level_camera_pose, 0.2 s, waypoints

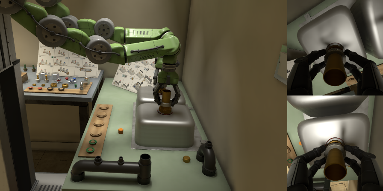R 126 459 1045, 0 100 -1, 100 0 -8, 46, tips 19 -31 146, 18 31 147, -18 30 147, -18 -30 146. L 123 460 1286, 0 100 0, -46 0 -89, 46, tips 20 31 147, 18 -31 146, -18 -31 147, -18 31 147. Base. Camera 637, 2 38 92, 100 -5 0
R531615511500600499600500492046t500500500i500500500m500500500r500500500 L531615571500600500454500411046t500500500i500500500m500500500r500500500 B500500500

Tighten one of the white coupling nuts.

R532615511500600499597500524050t500497500i500503500m500503500r500497500 L531615571500600500484500401050t500503500i500497500m500497500r500503500
